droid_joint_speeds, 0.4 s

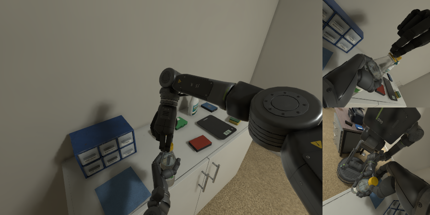R joints 105 -6 -109 47 -34 106 60, 434 46 268, 0 0 -100, -99 13 0, 22, tips 18 28 124, 20 67 125, 6 63 124, -10 43 56, -22 42 51. L joints -3 4 -39 116 -67 -45 151, 455 24 176, 82 -58 0, -58 -82 0, 24, tips 15 -27 122, 20 -70 124, 4 -62 122, -12 -66 121, -27 -86 109. Torso joints 342. Camera 87 15 636, 84 13 -53, 16 -99 0

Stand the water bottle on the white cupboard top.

[-0.04, 0.25, 0.14, 0.29, -0.01, -0.36, 0.59, 0.93, 0.000, 0.000, 0.000, 0.003, 0.001, 0.002, 0.000, -0.004, 0.000, 0.000, 0.000, 0.000, 0.000, 0.000, 0.000, 0.00, 0.00, 0.00, 0.00, 0.00, 0.00, 0.01, 0.91, 0.003, -0.002, 0.000, 0.000, 0.000, 0.000, 0.000, 0.000, 0.000, 0.000, 0.000, 0.000, -0.004, 0.006, -0.001, 0.002]
